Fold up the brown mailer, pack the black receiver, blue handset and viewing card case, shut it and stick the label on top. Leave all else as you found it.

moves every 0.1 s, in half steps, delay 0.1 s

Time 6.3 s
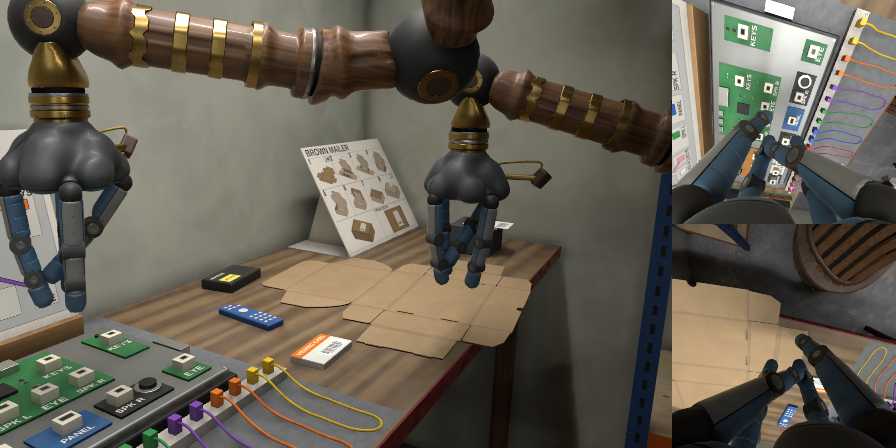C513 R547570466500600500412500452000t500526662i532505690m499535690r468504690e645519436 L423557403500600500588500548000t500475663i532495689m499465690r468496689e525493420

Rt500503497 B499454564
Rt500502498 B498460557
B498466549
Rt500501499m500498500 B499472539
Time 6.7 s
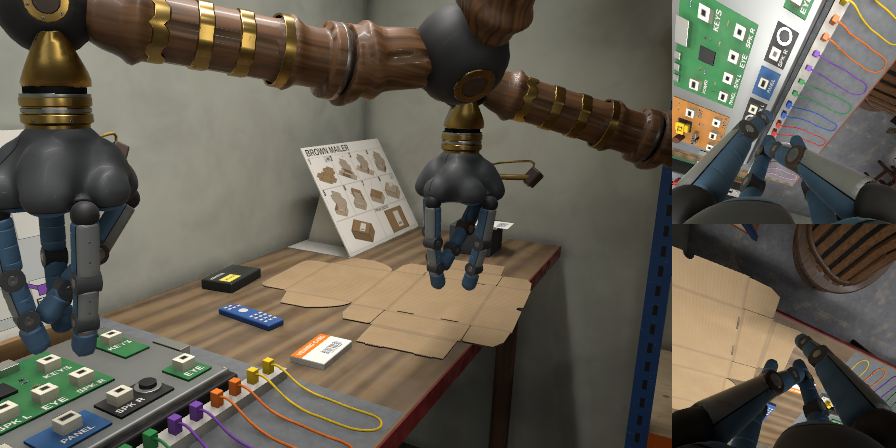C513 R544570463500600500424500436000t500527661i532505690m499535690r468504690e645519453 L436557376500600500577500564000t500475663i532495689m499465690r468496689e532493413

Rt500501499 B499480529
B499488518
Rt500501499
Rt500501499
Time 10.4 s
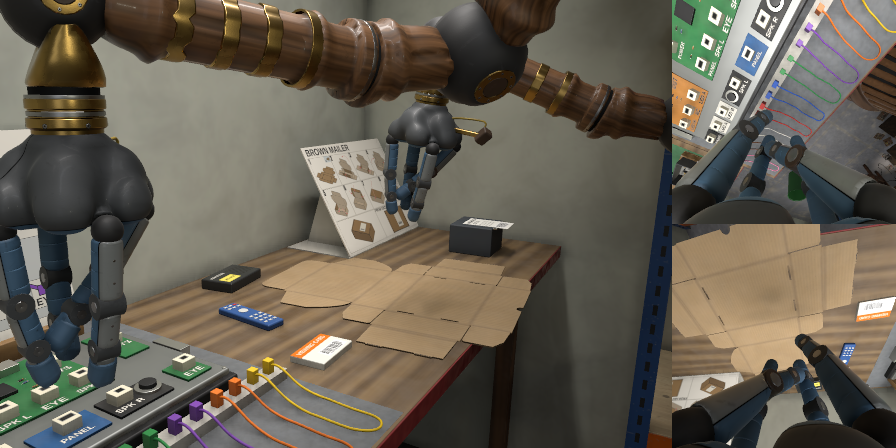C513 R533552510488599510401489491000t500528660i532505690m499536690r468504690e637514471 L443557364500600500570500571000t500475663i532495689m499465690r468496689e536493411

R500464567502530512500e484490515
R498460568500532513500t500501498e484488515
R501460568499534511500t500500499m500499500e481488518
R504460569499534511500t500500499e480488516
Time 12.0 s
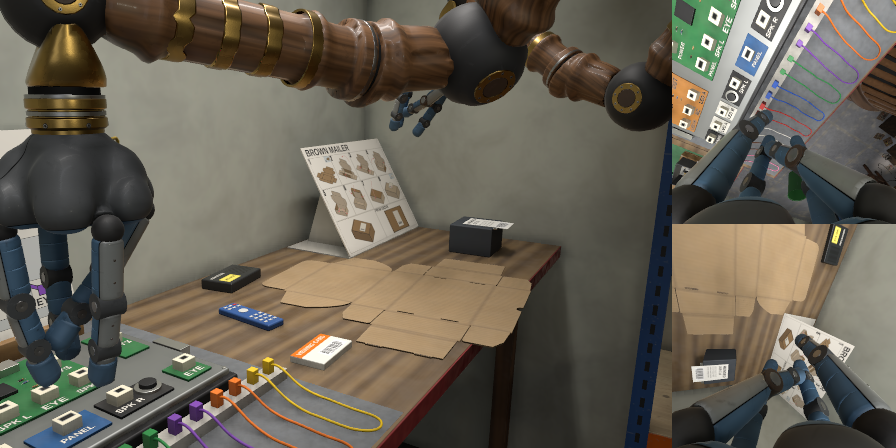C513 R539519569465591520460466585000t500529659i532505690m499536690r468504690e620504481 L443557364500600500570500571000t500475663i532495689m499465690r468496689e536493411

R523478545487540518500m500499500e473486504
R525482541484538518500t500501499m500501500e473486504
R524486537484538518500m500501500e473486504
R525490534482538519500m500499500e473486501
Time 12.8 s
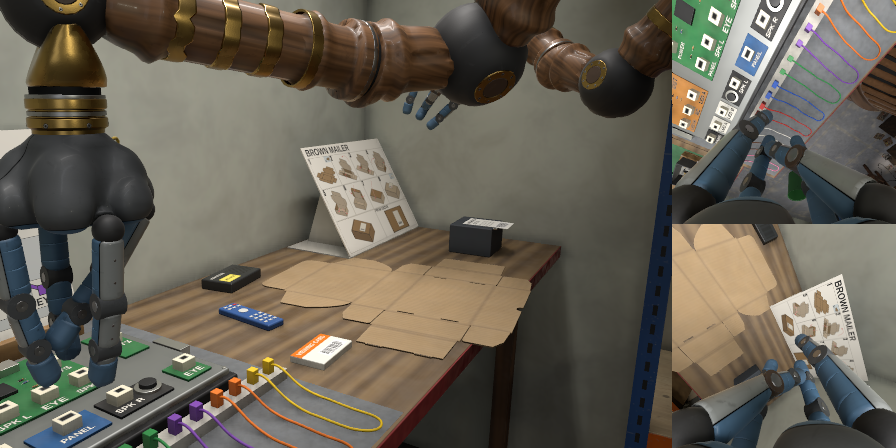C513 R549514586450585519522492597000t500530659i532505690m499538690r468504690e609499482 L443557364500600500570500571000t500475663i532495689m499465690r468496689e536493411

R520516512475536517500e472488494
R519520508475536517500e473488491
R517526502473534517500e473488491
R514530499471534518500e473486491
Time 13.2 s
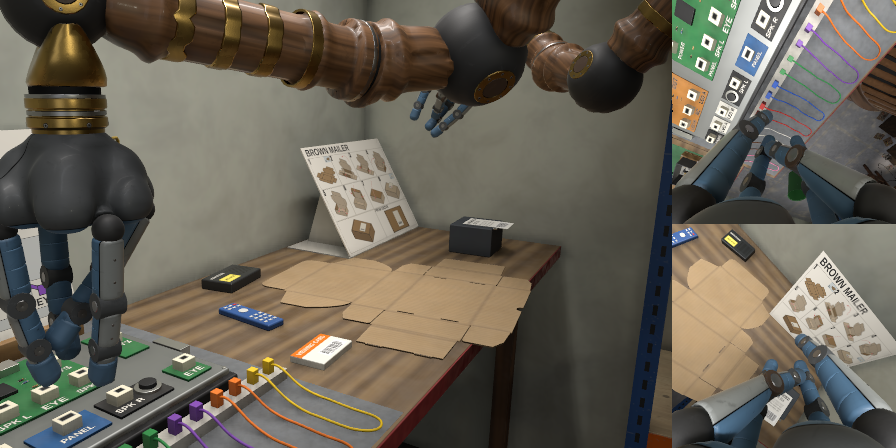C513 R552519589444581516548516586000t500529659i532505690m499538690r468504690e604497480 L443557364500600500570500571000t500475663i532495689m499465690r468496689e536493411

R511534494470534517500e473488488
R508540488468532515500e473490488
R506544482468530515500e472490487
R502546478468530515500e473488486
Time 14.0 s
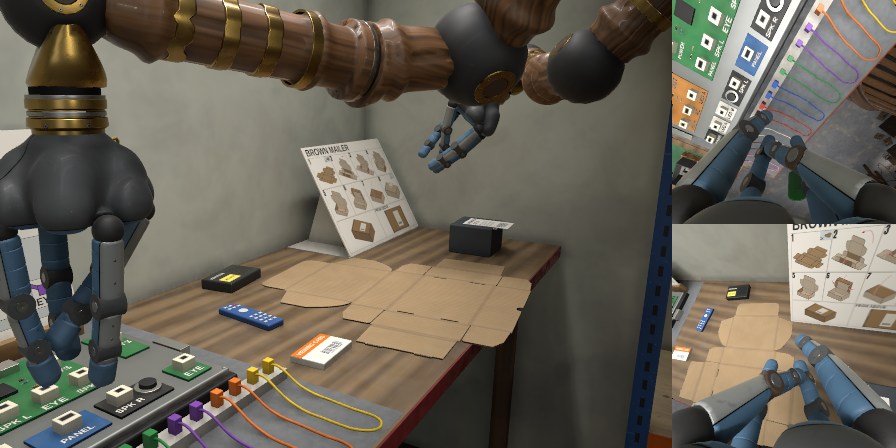C513 R554539581430571507568564535000t500529659i532505690m499538690r468504690e592493472 L443557364500600500570500571000t500475663i532495689m499465690r468496689e536493411

R491546466465528510500e473482488
R494542474463532509500e469476494
R499532486463538509500e464468500
R502520499464540506500e462458510
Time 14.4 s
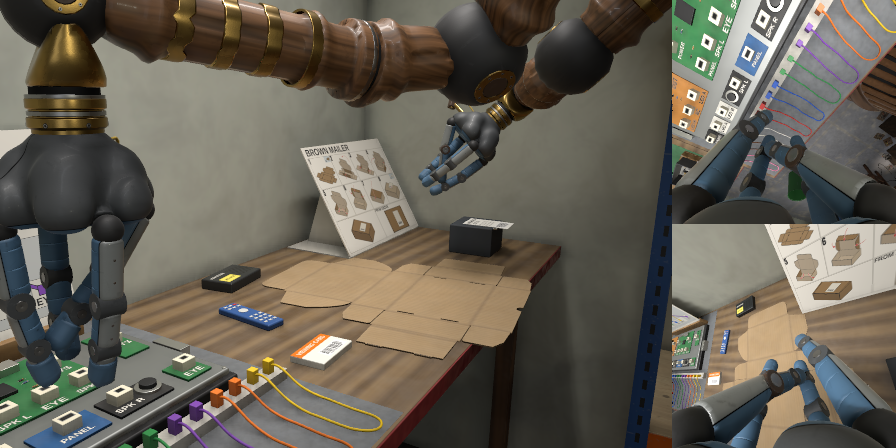C513 R552549574425566506566575498000t500529659i532505690m499538690r468504690e586490469 L443557364500600500570500571000t500475663i532495689m499465690r468496689e536493411

R504506512467540503500e463452517
R508498519472538500500e466450522
R509494521474534500500e469448525
R510490522477532500500e472448525
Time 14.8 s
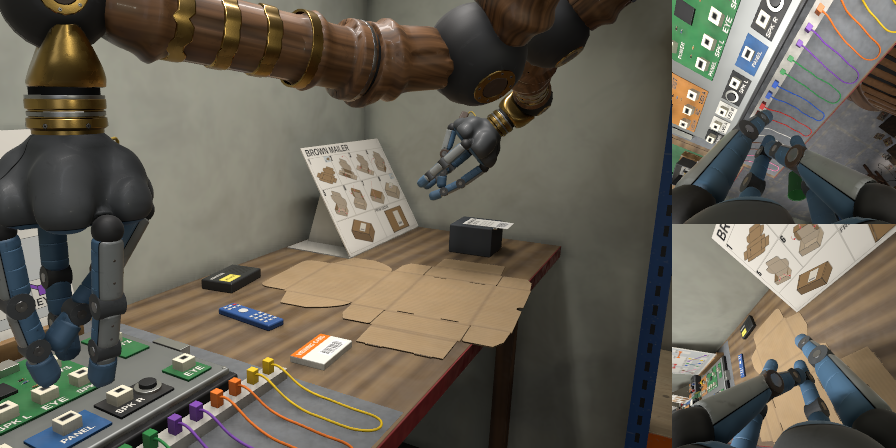C513 R552551578425565513557573461000t500529659i532505690m499538690r468504690e578480471 L443557364500600500570500571000t500475663i532495689m499465690r468496689e536493411

R510488522479532499500e474448526
R508486519479530499500e477448526
R507486515479528499500e480448526
R506486513479526499500e483450527
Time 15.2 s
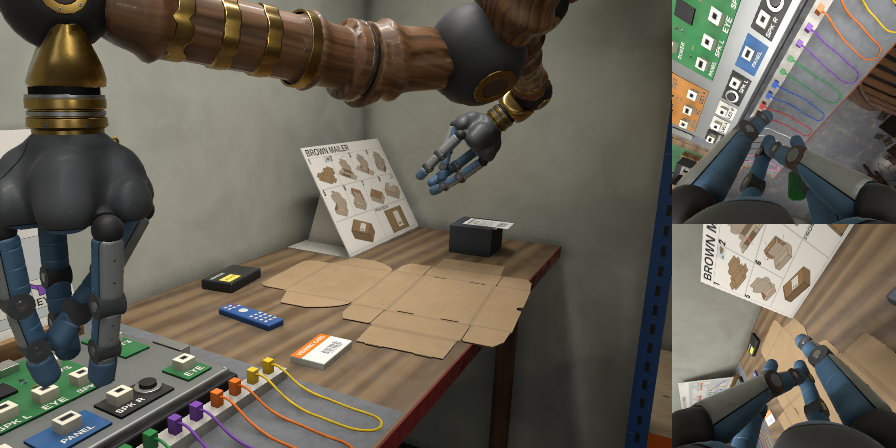C513 R554549583428567519543564437000t500529659i532505690m499538690r468504690e572468476 L443557364500600500570500571000t500475663i532495689m499465690r468496689e536493411

R504486512480524501500e486450524
R505486509480524501500e488452523
R502486506481522502500e489452522
R501486504483520501500e491454520
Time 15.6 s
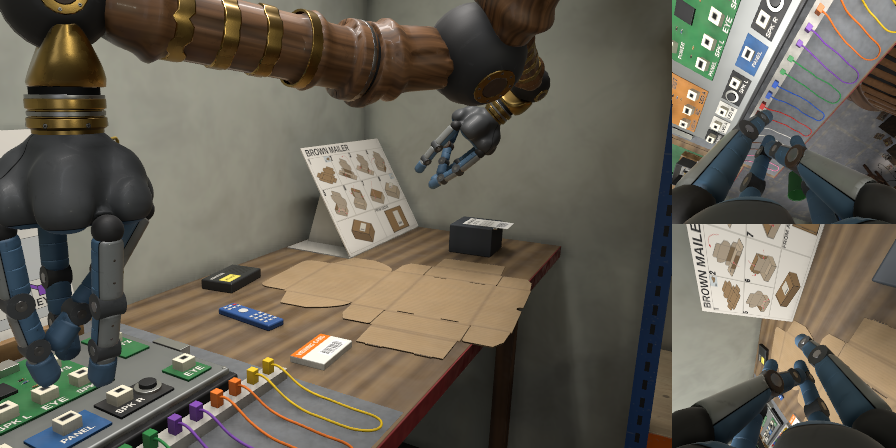C513 R555546585431569522529553420000t500529659i532505690m499538690r468504690e568457481 L443557364500600500570500571000t500475663i532495689m499465690r468496689e536493411

R500486503483518501500e492454519
R497488500483518501500e493454521
R496488498483518501500e495458519
R496486498483516501500e497462515
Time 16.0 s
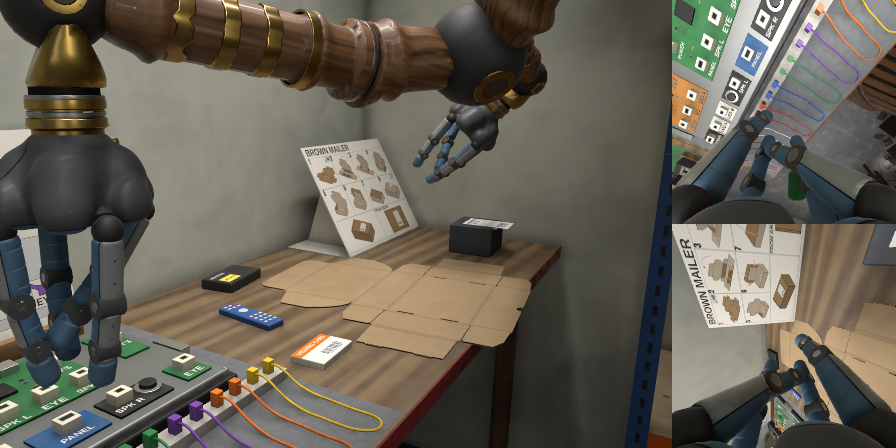C513 R554544586433571523515543411000t500529659i532505690m499538690r468504690e565446485 L443557364500600500570500571000t500475663i532495689m499465690r468496689e536493411

R495486497486514501500e498462517
R493486495486512501500e498464514
R493486495486512501500e500470513
R493488495488510502500e503470516
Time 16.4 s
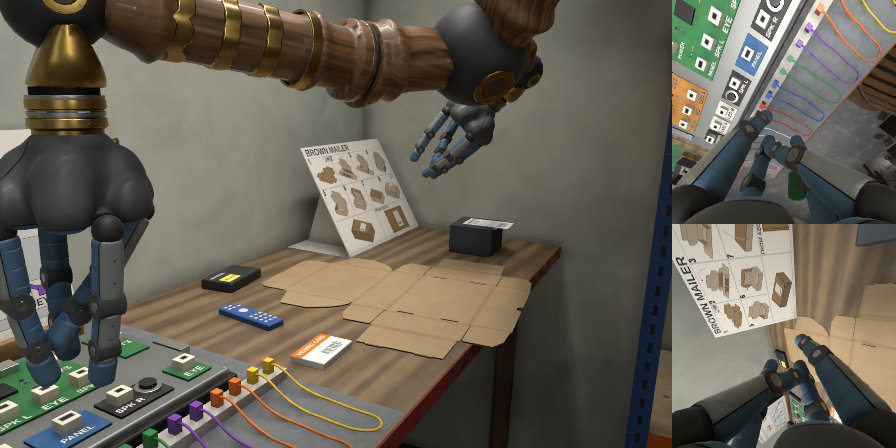C513 R553542586435572521505532405000t500529659i532505690m499538690r468504690e564437488 L443557364500600500570500571000t500475663i532495689m499465690r468496689e536493411

R493488495488510502500e503468516
R493488495488510502500e503476513
R493488495490508500500e502476509
R495488494490506500500e503478510
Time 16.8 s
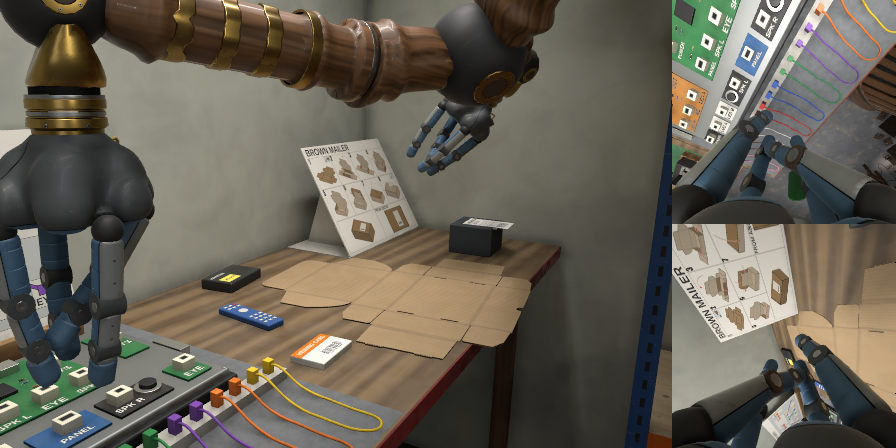C513 R551540585435573520497524403000t500529659i532505690m499538690r468504690e564430490 L443557364500600500570500571000t500475663i532495689m499465690r468496689e536493411

R495488494491506502500e502480506
R495490494493506501500e502482506
R493490495493504501500e503484507
R496492495494504499500e502486506
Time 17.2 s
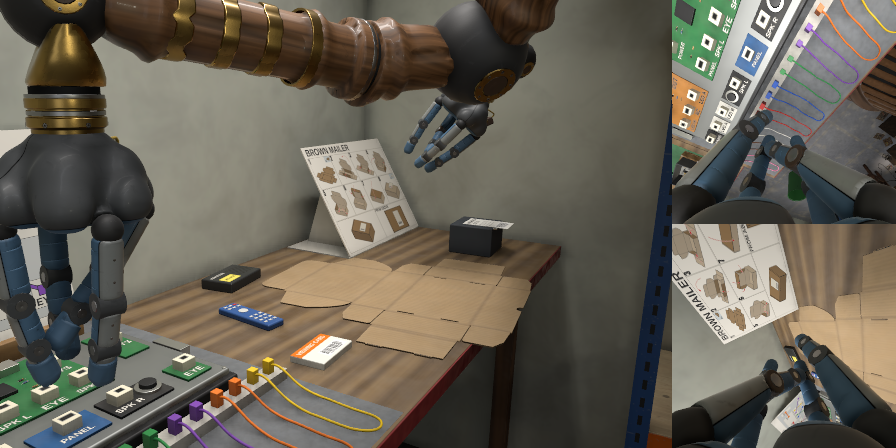C513 R549537584435574519492518402000t500529659i532505690m499538690r468504690e564424491 L443557364500600500570500571000t500475663i532495689m499465690r468496689e536493410

R496492495496504501500e503488507
R495492497496502501500
R497494497496502501500
hold
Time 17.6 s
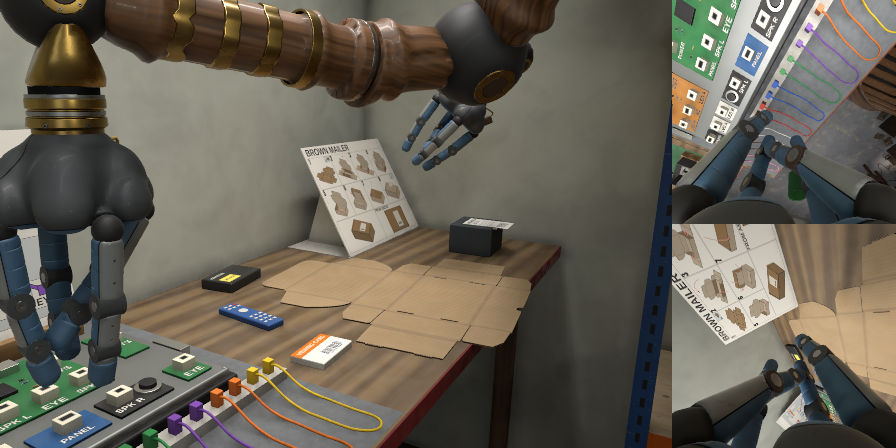C513 R548536583436574518489514402000t500529659i532505690m499538690r468504690e564421492 L443557364500600500570500571000t500475663i532495689m499465690r468496689e536493411

R502496499
R502496499
R500496497500502500500
hold
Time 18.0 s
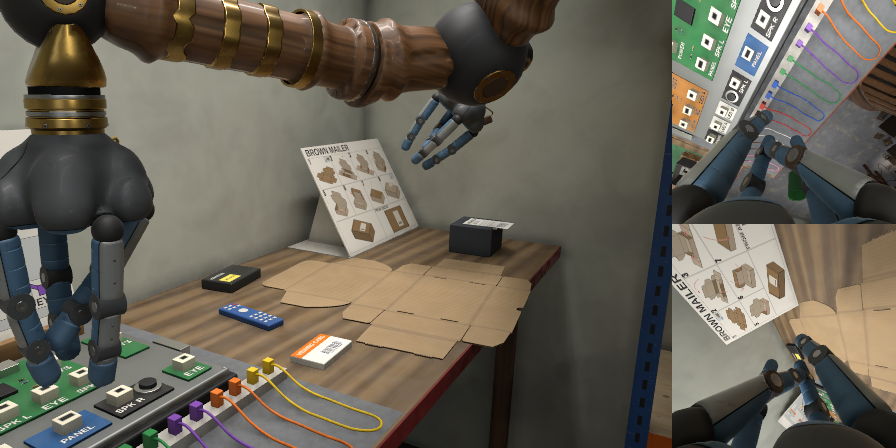C513 R548536583436574518488513402000t500529659i532505690m499538690r468504690e564420492 L443557364500600500570500571000t500475663i532495689m499465690r468496689e536493411

R502498499500500500500
hold
hold
L501498502
L499498506500502500500
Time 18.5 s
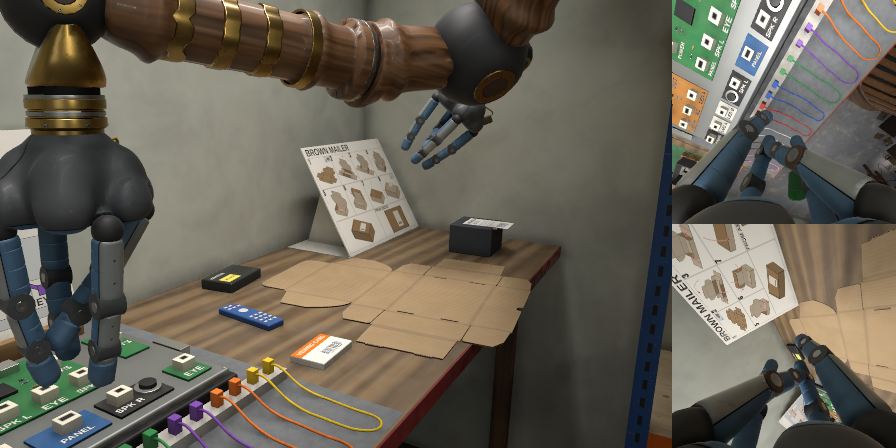C513 R548536583436574518488513402000t500529659i532505690m499538690r468504690e564420492 L443557364500600500570500571000t500475663i532495689m499465690r468496689e536493411

L499498511498506501500
L498498517498508501500
L496496524498510501500
L494496531498514501500
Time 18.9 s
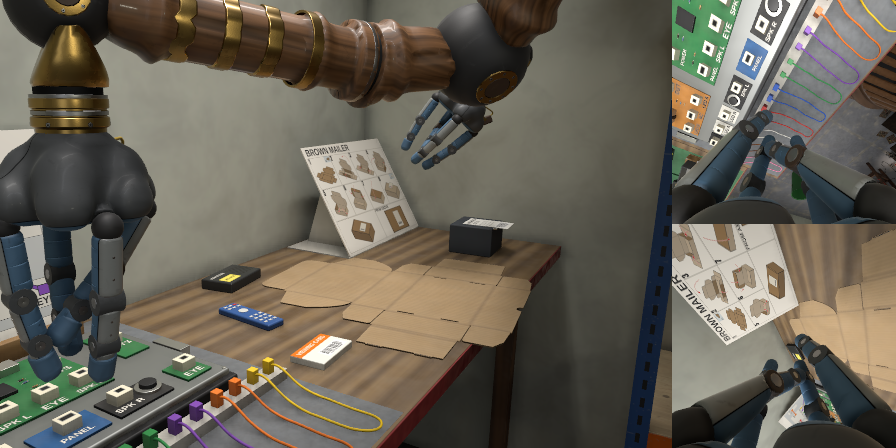C513 R548536583436574518488513402000t500529659i532505690m499538690r468504690e564420492 L442557367500600499573501569000t500475663i532495689m499465690r468496689e537493411

L493496536497516503500
L494498541497518503500
L495498548497522503500e514508499
L494496556494524502500e517510499
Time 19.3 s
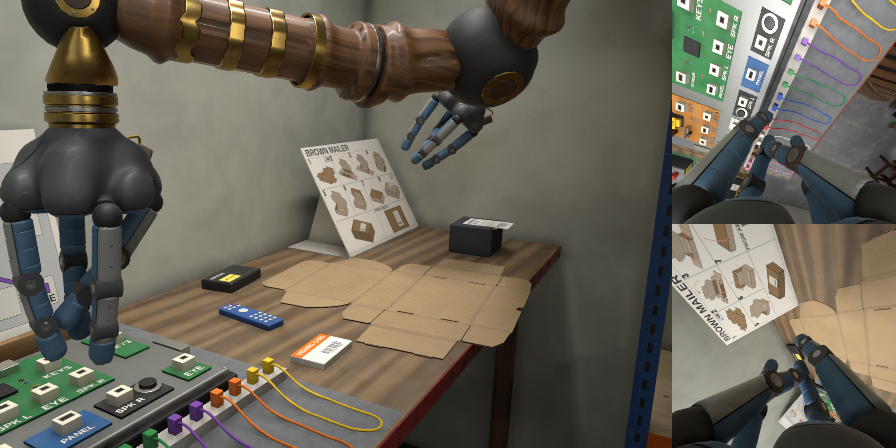C513 R548536583436574518488513402000t500529659i532505690m499538690r468504690e564420492 L440557375498600497580503559000t500475663i532495689m499465690r468496689e539494412

L496496562494526502500e518506501
L499498570495528504500e520504502
L503498577495530504500e522506502
L508498586494534502500e524506501
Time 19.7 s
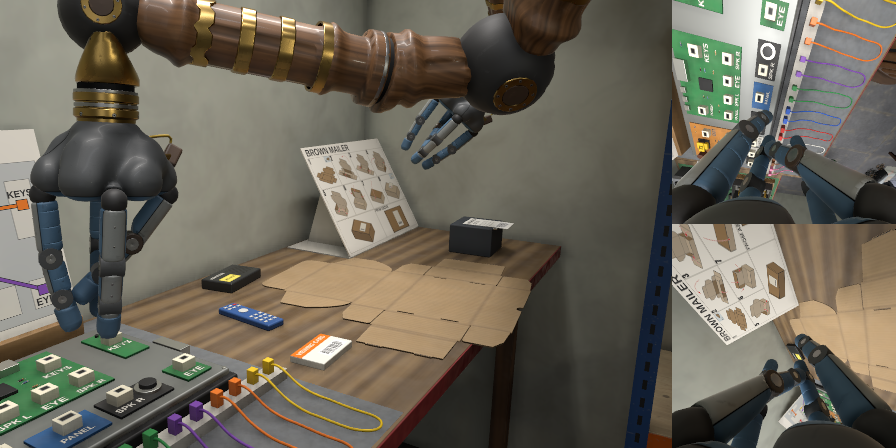C513 R548536583436574518488513402000t500529659i532505690m499538690r468504690e564420492 L439557389495600493591507542000t500475663i532495689m499465690r468496689e545496411

L511498591493536503500e524506501
L516498600494540505500e527506499
L522498608494542505500e527508499
L529498613494542505500e526506500
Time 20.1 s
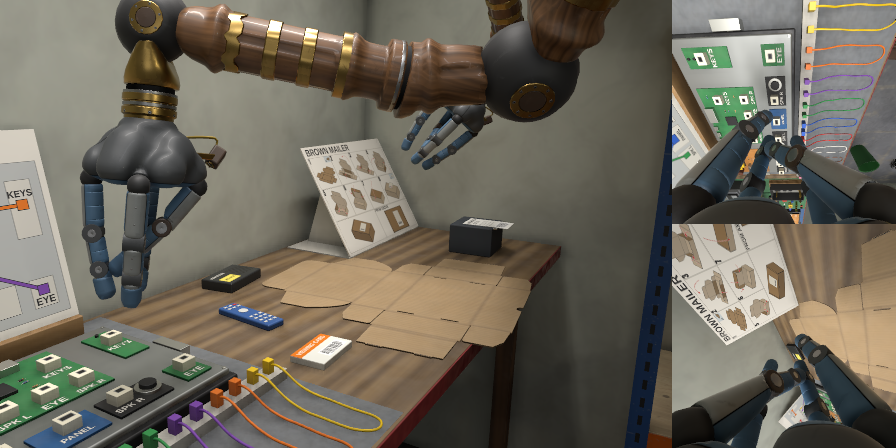C513 R548536583436574518488513402000t500529659i532505690m499538690r468504690e564420492 L441556410490599489598511514000t500475663i532495689m499465690r468496689e551498411

L534498613494540505500e524506498
L537496614497540505500e520504499
L540494611499538506500e517504499
L542490607501534504500e512502498
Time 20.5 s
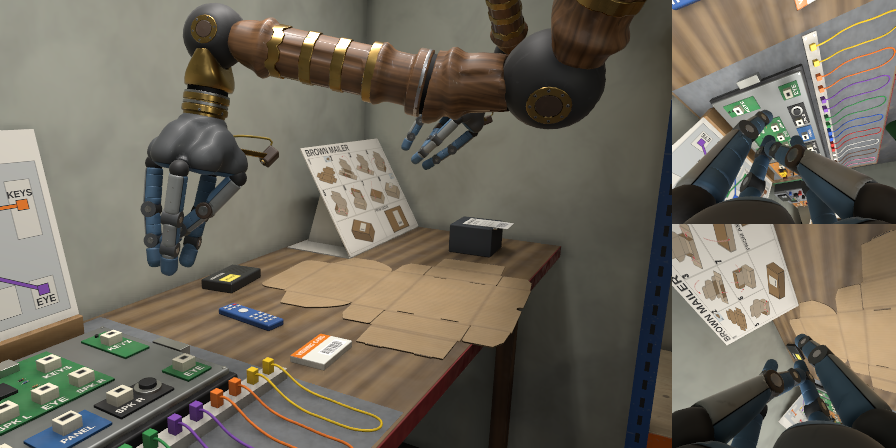C513 R548536583436574518488513402000t500529659i532505690m499538690r468504690e564420492 L448556436483598488597515482000t500475663i532495689m499465690r468496689e558500411

L543486604504530505500e506500501
L540480601507526505500e501498502
L539476600511522504500e495498504
L539474594512520503500e491496505
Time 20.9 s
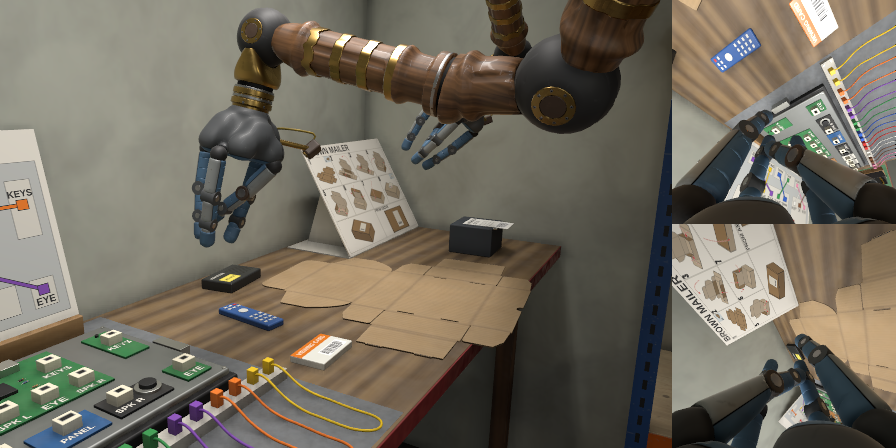C513 R548536583436574518488513402000t500529659i532505690m499538690r468504690e564420492 L457553460477597493590519460000t500475663i532495689m499465690r468496689e561501410

L537470588514518502500e488496504
L539466587516516500500e484494505
L545468585514516499500e483494504
L549468581513516497500e483494504
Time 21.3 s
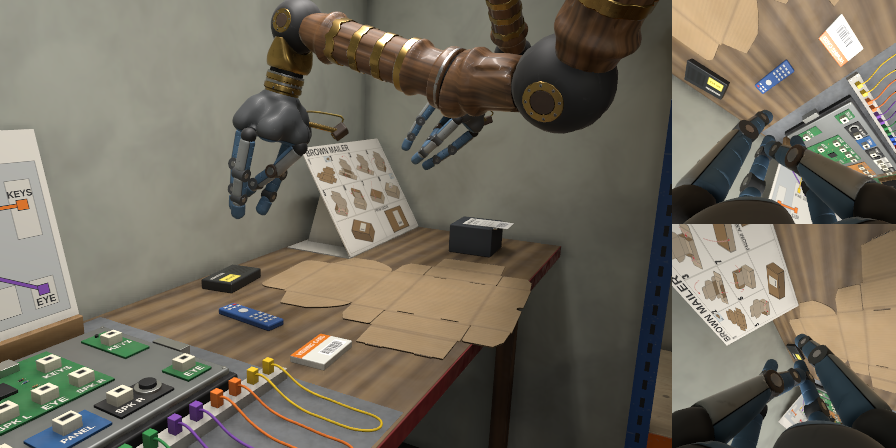C513 R548536583436574518488513402000t500529659i532505690m499538690r468504690e564420492 L466547482475597505583524449000t500475663i532495689m499465690r468496689e560501410

L554470577513518497500e483496504
L563474575513518497500e484496503
L569478570512518496500e484496503
L573482565511518494500e484494503
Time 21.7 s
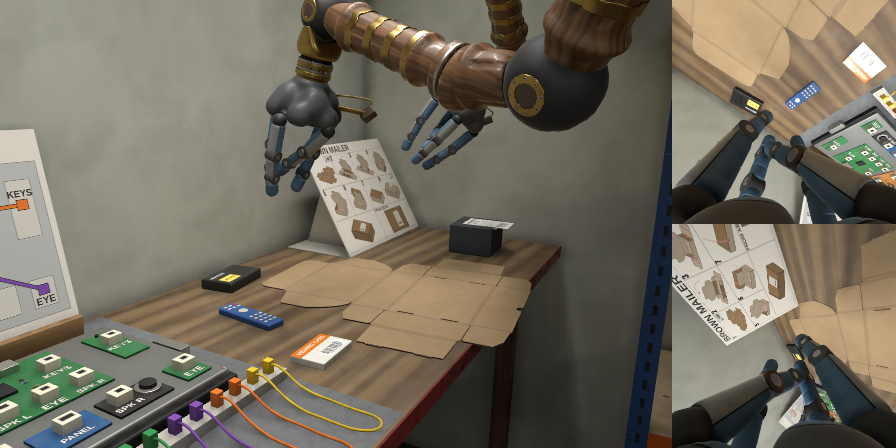C513 R548536583436574518488513402000t500529659i532505690m499538690r468504690e564420492 L479541501477596516575528440000t500475663i532495689m499465690r468496689e558500410

L576484560508518494500e483494504
L578484553509516492500e481496502
L572484545510514490500e476496499
L561480538512512486500e466494499
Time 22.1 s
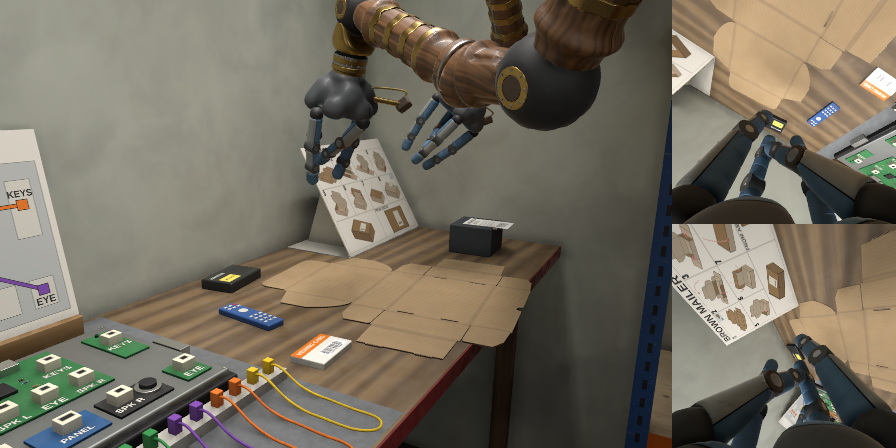C513 R548536583436574518488513402000t500529659i532505690m499538690r468504690e564420492 L497538516483596523568528432000t500475663i532495689m499465690r468496689e555500410

L544474529513508482500e459492497
L522466518514502479500e452492495
L503458507515498478500e447492491
L490452500515496478500e444492488
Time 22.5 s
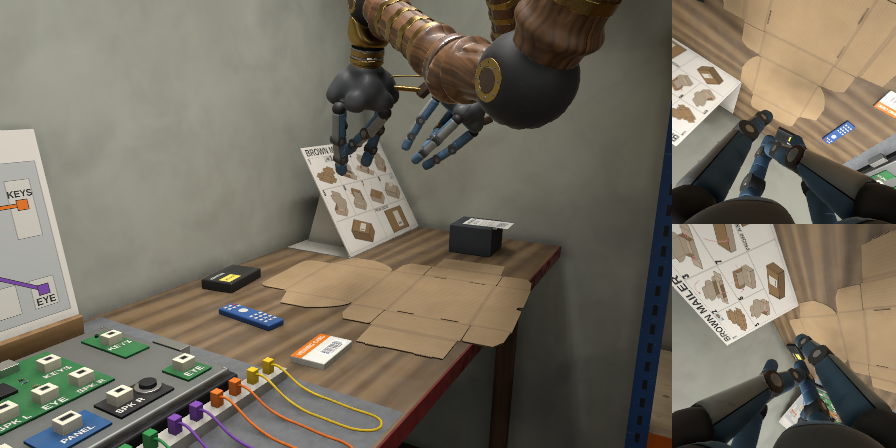C513 R548536583436574518488513402000t500529659i532505690m499538690r468504690e564420492 L508533523495595532567526431000t500475663i532495689m499465690r468496689e548500408

L482448497515496478500e444490488
L478448492515494478500e445490485
L477448488515494478500e445490483
L478448485514496479500e445490480
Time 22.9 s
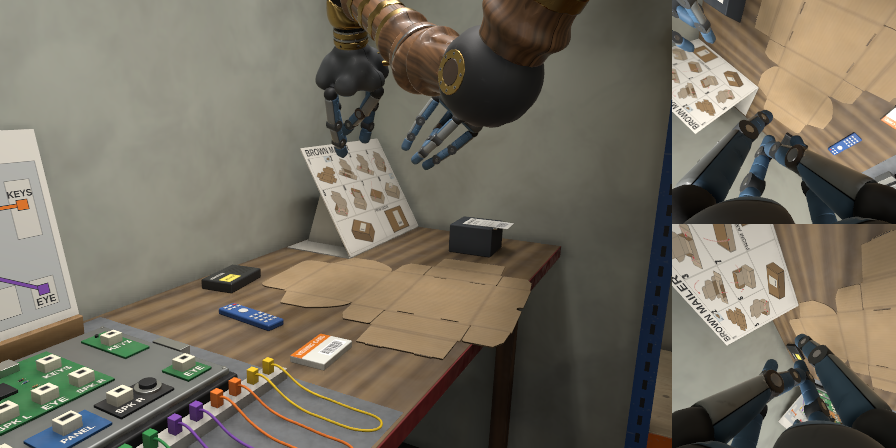C513 R548536583436574518488513402000t500529659i532505690m499538690r468504690e564420492 L506523524509591542573523436000t500475663i532495689m499465690r468496689e537499404

L479448481511496478500e445488480
L481450477511496478500e446490477
L483452473509498480500e449490474
L486454470509502483500e449488474
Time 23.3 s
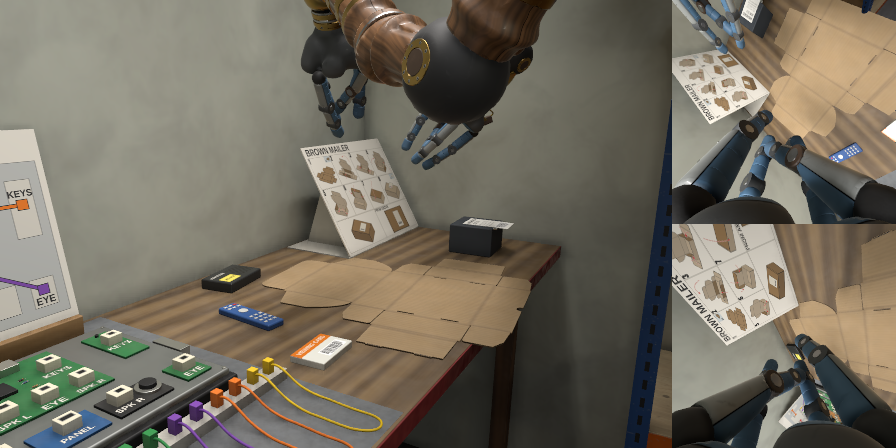C513 R548536583436574518488513402000t500529659i532505690m499538690r468504690e564420492 L503513521520584550578517440000t500475663i532495689m499465690r468496689e527498399

L492454471507504487500e450486473
L495460471505506493500e450484476
L501466476504512505500e451482478
L508480481501518514500e453478483
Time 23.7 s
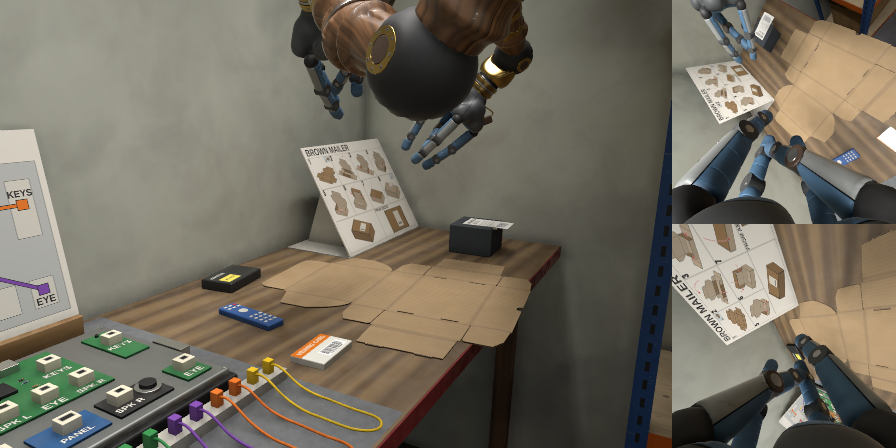C513 R548536583436574518488513402000t500529659i532505690m499538690r468504690e564420492 L502504515528580553578513438000t500475663i532495689m499465690r468496689e517496392

L511492488500522526500e458476490
L511502494499524534500e465476495
L512508498497526538500e469476499
L510514500497526541500e470476501
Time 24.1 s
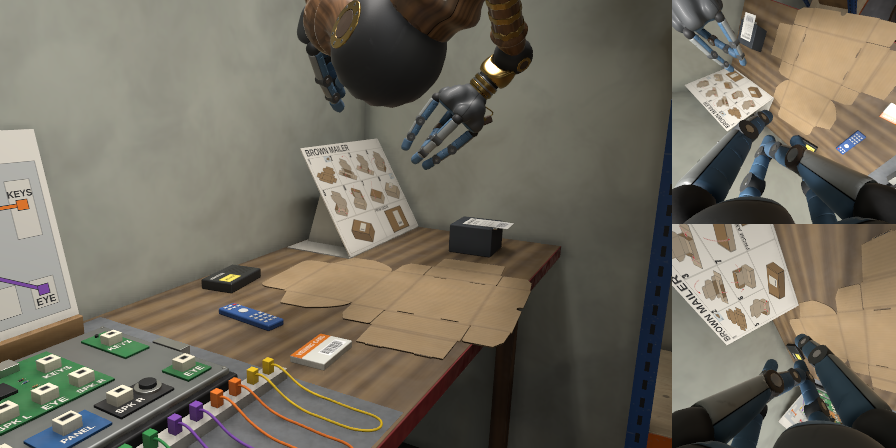C513 R548536583436574518488513402000t500529659i532505690m499538690r468504690e564420492 L504503513521585549563527427000t500475663i532495689m499465690r468496689e509493388

L510516497497528541500e472478500
L509516495496528539500e474478500
L507518492496526539500e476478499
L507520489494526538500e478480498
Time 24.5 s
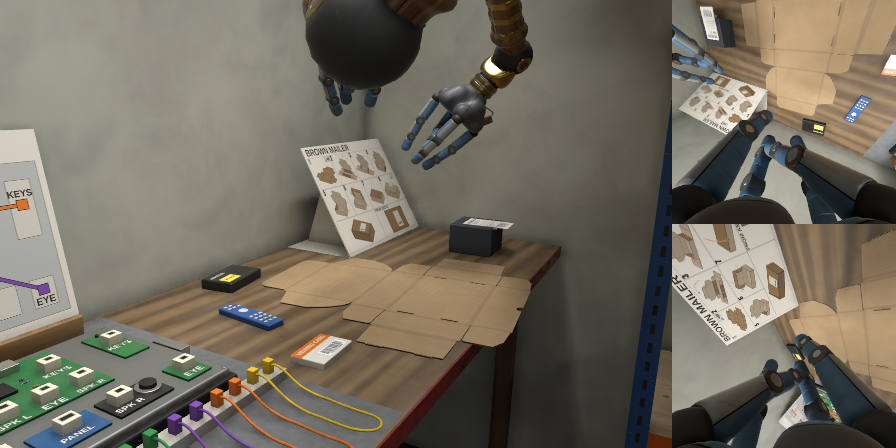C513 R548536583436574518488513402000t500529659i532505690m499538690r468504690e564420492 L506507513503590544536540416000t500475663i532495689m499465690r468496689e503489387

L504520489493526536500e478480498
L506522488492526535500e478480498
L503522485492526535500e479480496
L502524483492526532500e481482495
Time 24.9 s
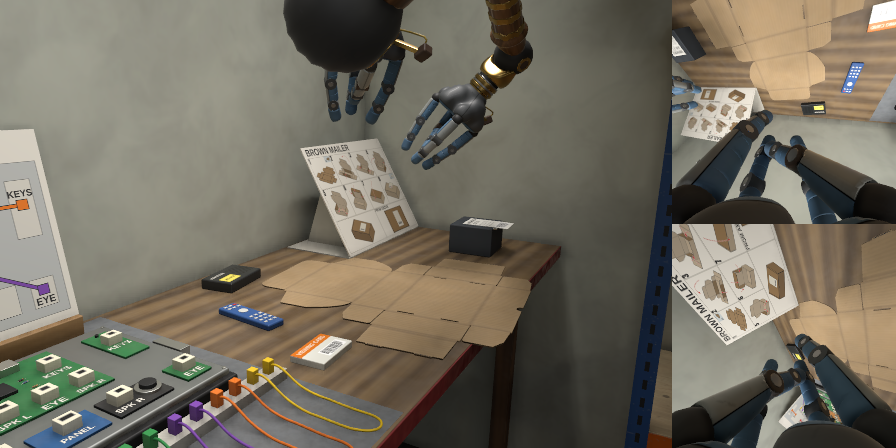C513 R548536583436574518488513402000t500529659i532505690m499538690r468504690e564420492 L506512511485590541505542409000t500475663i532495689m499465690r468496689e498485386

L502524483493524529500e481484495
L499524480491522527500e482484494
L501524479491522527500e483484495
L501522479490522526500e483484495
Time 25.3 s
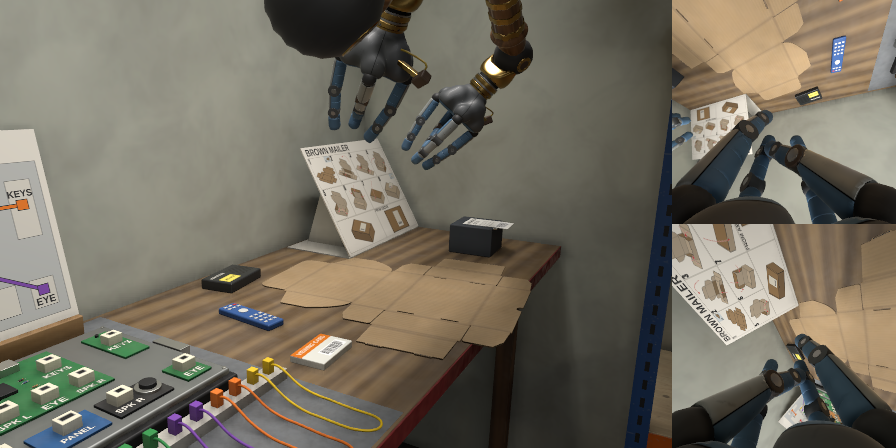C513 R548536583436574518488513402000t500529659i532505690m499538690r468504690e564420492 L506518507472587539479534409000t500475663i532495689m499465690r468496689e494482383

L500524477490522526500e485486494
L498522478490520523500e487486493
L500522477491520520500e487488493
L500522477491518520500e487490493
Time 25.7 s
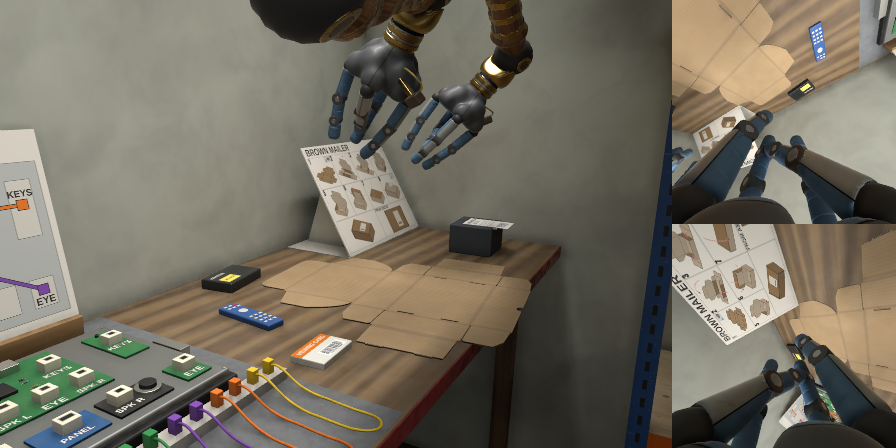C513 R548536583436574518488513402000t500529659i532505690m499538690r468504690e564420492 L505523503461583539458522412000t500475663i532495689m499465690r468496689e490479381

L497522477491516520500e488490494
L497520477491516517500
L498518478491514515500
L498518478491514515500
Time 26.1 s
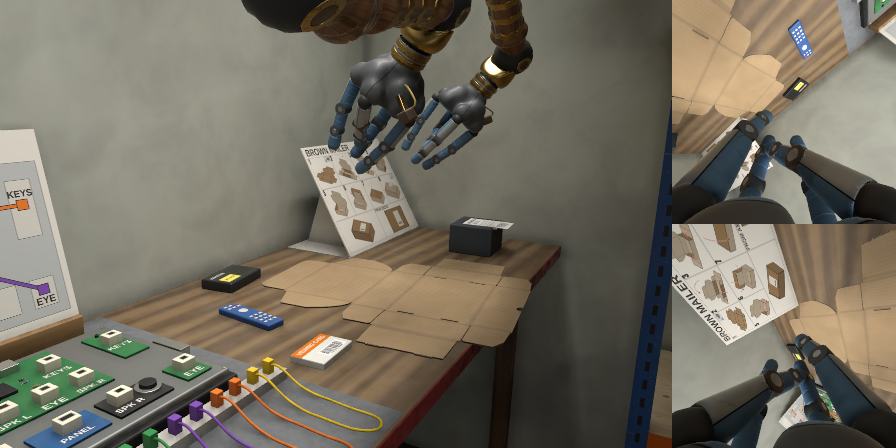C513 R548536583436574518488513402000t500529659i532505690m499538690r468504690e564420492 L504528499454580539444508418000t500475663i532495689m499465690r468496689e487477379

L498516478493514513500
L499514480493512511500
L499514483493510511500
L500512484495508509500
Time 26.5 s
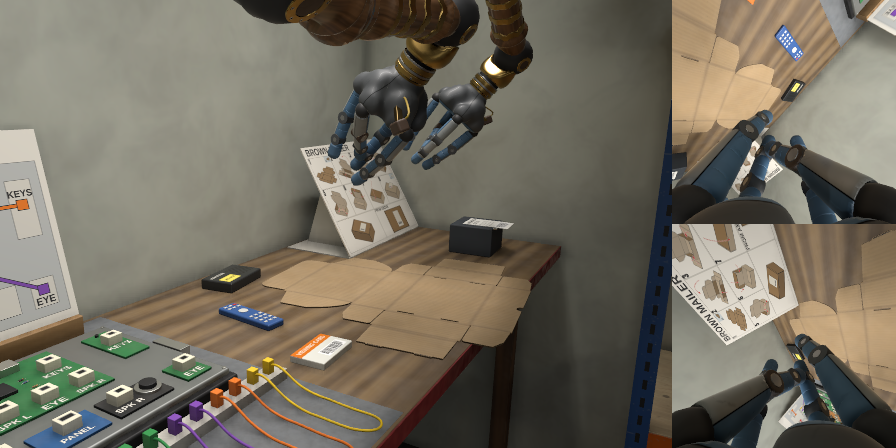C513 R548536583436574518488513402000t500529659i532505690m499538690r468504690e564420492 L503532494450577540435497424000t500475663i532495689m499465690r468496689e485475376

L499510486495508509500
L500508487495506507500
L500506490497504505500
L500504490498504504500
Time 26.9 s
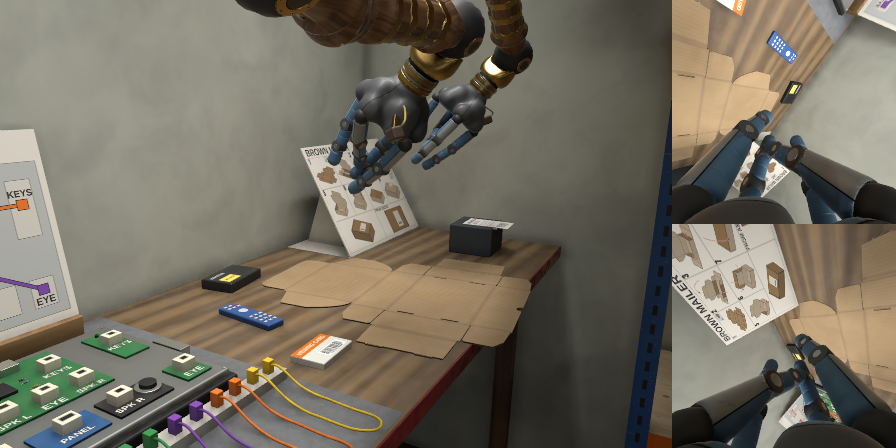C513 R548536583436574518488513402000t500529659i532505690m499538690r468504690e564420492 L503535492447575540431490428000t500475663i532495689m499465690r468496689e484474375

L499502493498504504500
L501502494
hold
hold
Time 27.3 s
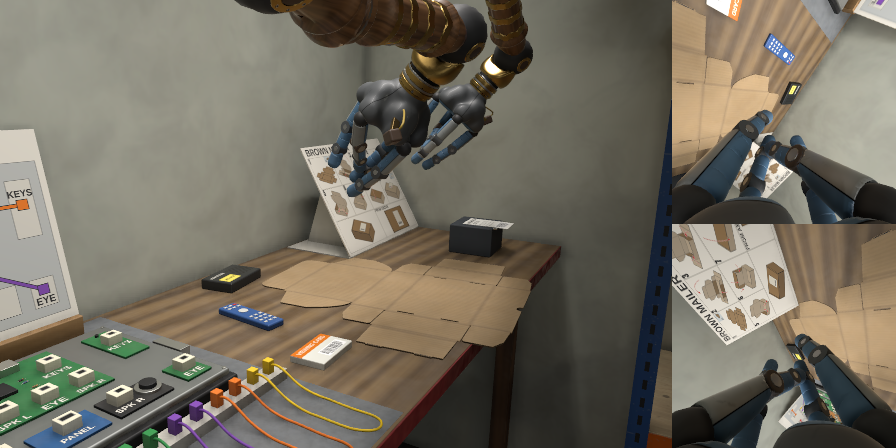C513 R548536583436574518488513402000t500529659i532505690m499538690r468504690e564420492 L502536490446574540430487430000t500475663i532495689m499465690r468496689e484474375

hold
hold
hold
L502498496
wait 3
R500504497 L502502499
R500516497e505518506 L502514499e500516503
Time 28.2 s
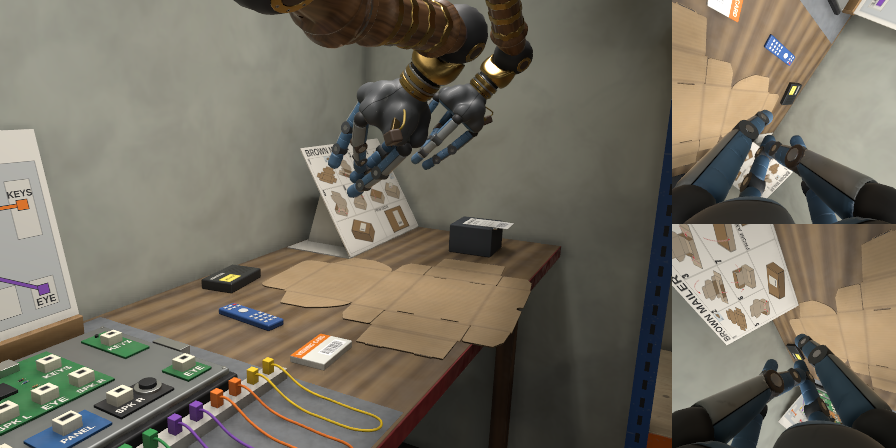C513 R548536583436574518488513402000t500529659i532505690m499538690r468504690e564420492 L502536490446574540430487430000t500475663i532495689m499465690r468496689e484474375

R503530497e505534506 L503530497e500532503
R503542497e504548505 L500542497e501542502
R502550499e504554505 L499550498e503544500
R502544499e504552505 L500546497e501544502
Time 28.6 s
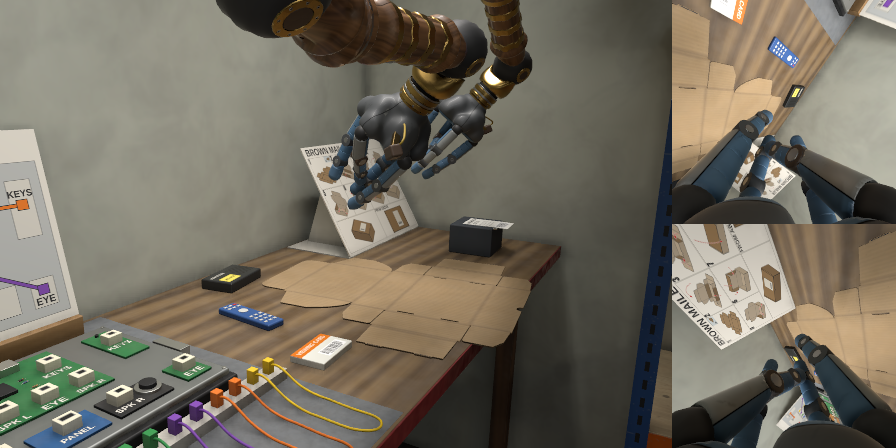C513 R548543583436574518488513402000t500529659i532505690m499538690r468504690e564426492 L502542490446574540430487430000t500475663i532495689m499465690r468496689e484480375

R502538499e503548503 L503540497e501542502
R500536497e503546503 L503536497e500538503
R502536496e503546503 L502536499e500538503
R503538497e503546503 L500538497e501540502
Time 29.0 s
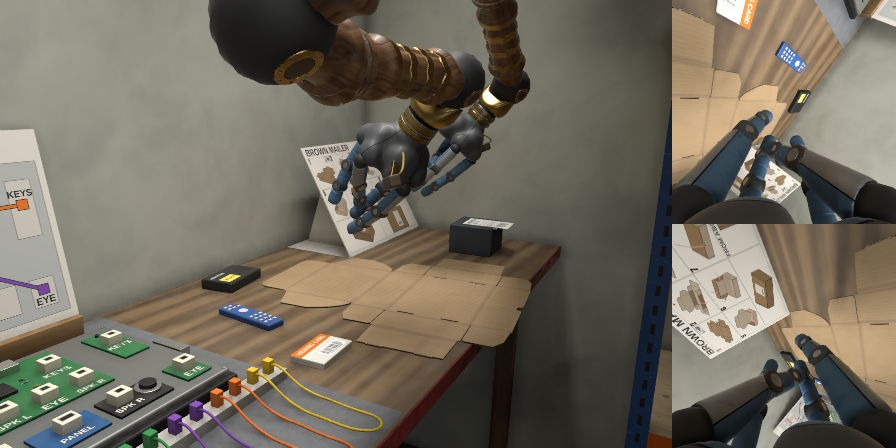C513 R548553583436574518488513402000t500529659i532505690m499538690r468504690e564436493 L503553490446574540430487430000t500475663i532495689m499465690r468496689e484490375

R502538499e503546503 L500538497e501540502
R502534499e503542503 L502534499e500538503
R500524497e501536502 L502524499e498534504
R500510497 L500510497e498520504
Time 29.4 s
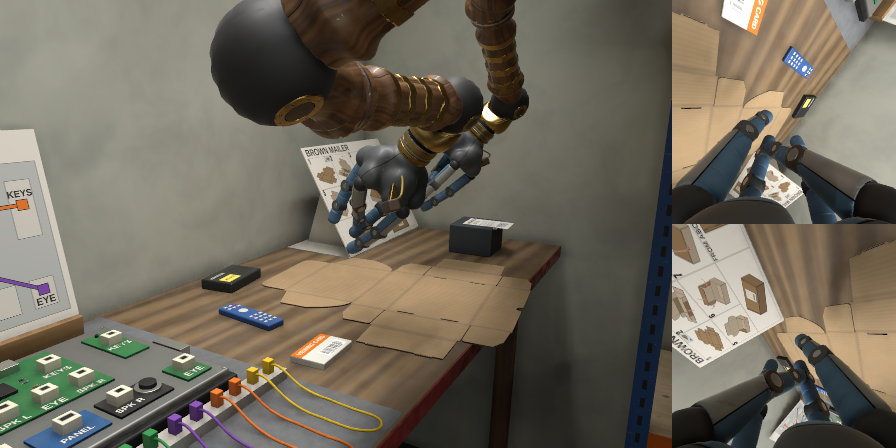C513 R548562583436574518488513402000t500529659i532505690m499538690r468504690e564445493 L503561490446574540430487430000t500475663i532495689m499465690r468496689e484498375

hold
hold
hold
R502500499 L502502499
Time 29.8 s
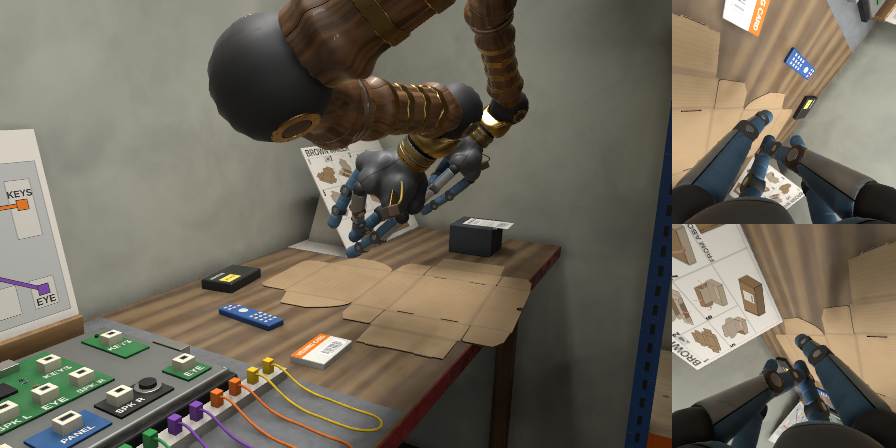C513 R548563583436574518488513402000t500529659i532505690m499538690r468504690e564447492 L502562490446574540430487430000t500475663i532495689m499465690r468496689e483501375

R502502499 L502504499
R506532495500506500500 L506532498
R514570492501512502500e502572490 L511570494
R512592490501512502500e506596485 L512592493500500500500
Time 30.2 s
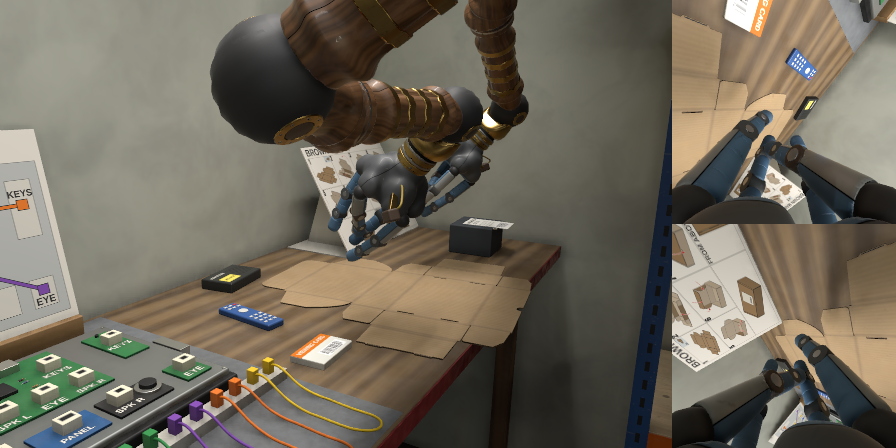C513 R548566583436575519486513402000t500529659i532505690m499538690r468504690e564449492 L503566490446574540430487430000t500475663i532495689m499465690r468496689e484502375

R508594494501508502500e517584499 L508594494
R505576496501504502500e521562507 L505576496
R503554495e515558496 L503554497
R502534496e510550490 L502536496
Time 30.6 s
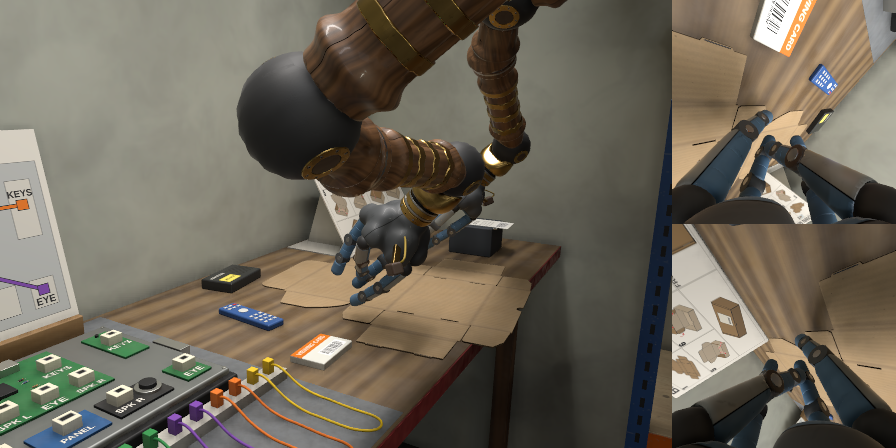C513 R550585582436574523480513403000t500529659i532505690m499538690r468504690e567466491 L504586489446574540430487430000t500475663i532495689m499465690r468496689e490510374

R502526496e509540492 L502526496
R500522497e509532495 L503522497
R500522497 L502522499
R502516499 L500514497
